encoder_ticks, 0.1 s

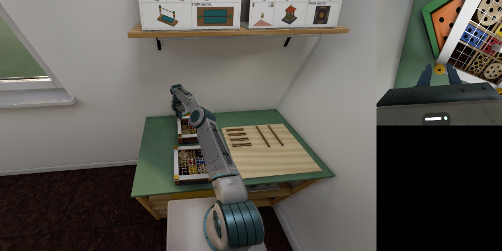R joints -4 78 40 31 -39 78 -98, 765 163 95, 0 0 -100, -86 -51 0, 35. Torso joints 559. Base. Camera 4 144 771, 69 -5 -72, -7 -100 0
2007,2933,2500,2398,1599,2941,937,35,559,0,0,2048

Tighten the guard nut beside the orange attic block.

2006,2934,2499,2396,1600,2942,936,13,559,0,0,2048
